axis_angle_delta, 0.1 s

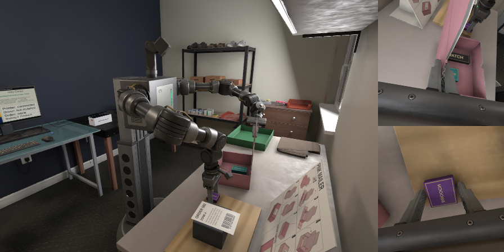R 498 -273 795, 8 0 -100, -13 -99 -1, 59. L 653 107 979, 0 -82 -58, -100 0 1, 3. Base. Camera 641 -1008 1374, -32 90 -31, 94 34 0

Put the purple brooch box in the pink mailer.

right position: 0.0 0.0 0.0; rotation: 0.39 -0.91 -0.16 0.1; gripper: 4.5
left position: 0.0 0.0 0.1; rotation: -0.96 0.26 -0.10 0.2; gripper: 0.0
base: 0.0 0.0 0.0
